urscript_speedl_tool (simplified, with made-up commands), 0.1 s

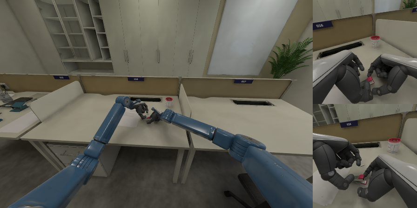R -63 634 730, -64 75 14, 21 0 98, 28, tips 21 32 177, 22 100 178, 9 61 106, -14 57 94, -30 55 85. L -88 594 744, 45 89 -8, -17 0 -99, 28, tips 24 -33 154, 24 -101 156, 9 -62 105, -14 -57 94, -30 -55 84. Camera 655, 0 53 85, 100 0 0

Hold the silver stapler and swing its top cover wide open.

right: speedl(in_tool([-0.016, 0.000, 0.016, 0.00, 0.00, 0.00]), a=5)
right: rq_move(203)
right: set_thumb([0.000, 0.000, 0.000])
right: set_index([0.000, 0.000, 0.000])
right: set_middle([0.000, 0.000, 0.000])
right: set_ring([0.000, 0.000, 0.000])
right: set_little([0.000, 0.000, 0.000])
left: speedl(in_tool([0.000, 0.000, 0.000, 0.00, 0.00, 0.00]), a=5)
left: rq_move(203)
left: set_thumb([0.000, 0.000, 0.000])
left: set_index([0.000, 0.000, 0.000])
left: set_middle([0.000, 0.000, 0.000])
left: set_ring([0.000, 0.000, 0.000])
left: set_little([0.000, 0.000, 0.000])
